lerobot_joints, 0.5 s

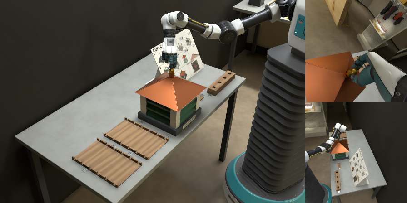R joints 59 20 57 47 -102 -60, 613 -317 332, -1 -1 -100, 50 87 -1, 19, tips 15 30 124, 24 63 125, 6 64 125, -10 40 66, -21 40 59. Torso joints 458. Base. Camera 1499 983 1222, -41 -70 -58, -86 50 1
{"j1.pos": 58.9, "j2.pos": 19.8, "j3.pos": 57.2, "j4.pos": 46.6, "j5.pos": -101.9, "j6.pos": -60.0, "grip.pos": 20, "thumb_x.pos": 14.8, "thumb_y.pos": 29.5, "thumb_z.pos": 124.0, "index_x.pos": 24.1, "index_y.pos": 63.3, "index_z.pos": 125.2, "middle_x.pos": 6.4, "middle_y.pos": 63.8, "middle_z.pos": 125.3, "ring_x.pos": -9.9, "ring_y.pos": 39.9, "ring_z.pos": 65.8, "little_x.pos": -21.1, "little_y.pos": 39.5, "little_z.pos": 59.5, "t1.pos": 458.2, "forward.pos": 0.0, "left.pos": 0.0, "turn_left.pos": 0.0}

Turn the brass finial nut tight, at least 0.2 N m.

{"j1.pos": 43.4, "j2.pos": 15.2, "j3.pos": 84.0, "j4.pos": 20.9, "j5.pos": -91.4, "j6.pos": -9.7, "grip.pos": 3, "thumb_x.pos": 16.3, "thumb_y.pos": 42.5, "thumb_z.pos": 120.4, "index_x.pos": 22.6, "index_y.pos": 57.1, "index_z.pos": 123.2, "middle_x.pos": 5.8, "middle_y.pos": 56.5, "middle_z.pos": 122.7, "ring_x.pos": -9.8, "ring_y.pos": 39.8, "ring_z.pos": 60.5, "little_x.pos": -20.3, "little_y.pos": 40.6, "little_z.pos": 55.1, "t1.pos": 458.2, "forward.pos": 0.2, "left.pos": -0.1, "turn_left.pos": 0.0}
